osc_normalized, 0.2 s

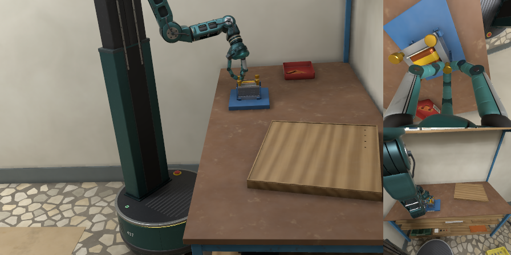R 350 258 112, 0 1 -100, -93 36 0, 13, tips 0 -15 152, 14 8 152, -12 7 152. Base. Camera 1497 -1322 774, -62 66 -42, 76 65 -10

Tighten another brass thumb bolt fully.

[0.001, -0.001, 0.002, -0.010, 0.004, -0.557, 1.00, 0.000, 0.000, 0.000, 0.000, 0.000, 0.000, 0.000, 0.000, 0.000, 0.000, 0.000, 0.000]
